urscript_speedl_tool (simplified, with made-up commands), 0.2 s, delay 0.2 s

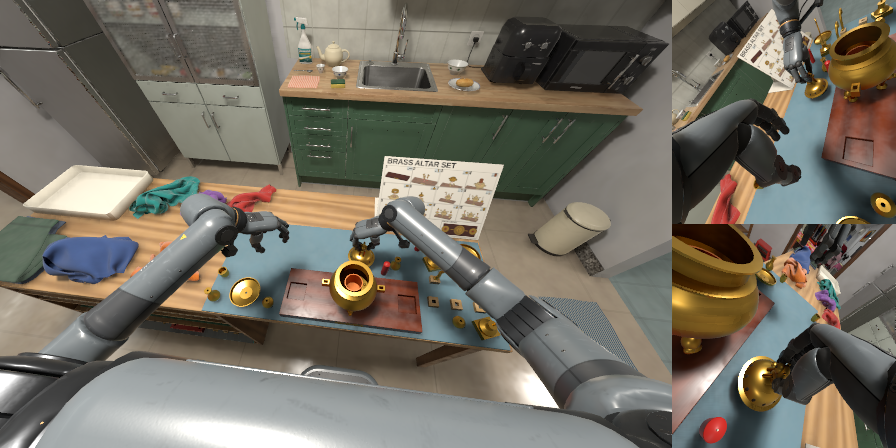R 95 663 404, 1 100 0, -99 1 15, 14, tips 17 30 123, 25 61 125, 6 59 123, -13 40 59. L -186 558 353, -1 100 0, -79 -1 -62, 52, tips 17 -12 123, 27 -81 125, 6 -81 125, -13 -40 66. Base. Camera 772, 0 80 60, 100 0 0

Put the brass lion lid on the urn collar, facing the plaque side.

right: speedl(in_tool([0.007, -0.002, -0.041, 0.00, 0.00, -0.04]), a=5)
right: rq_move(255)
right: set_thumb([0.000, 0.000, 0.000])
right: set_index([0.000, 0.000, 0.000])
right: set_middle([0.000, 0.002, 0.005])
right: set_ring([0.000, 0.000, 0.000])
left: speedl(in_tool([0.000, 0.000, 0.000, 0.00, 0.00, 0.00]), a=5)
left: rq_move(116)
left: set_thumb([0.000, 0.000, 0.000])
left: set_index([0.000, 0.000, 0.000])
left: set_middle([0.000, 0.000, 0.000])
left: set_ring([0.000, 0.000, 0.000])
set_base([0.000, 0.000, 0.00])
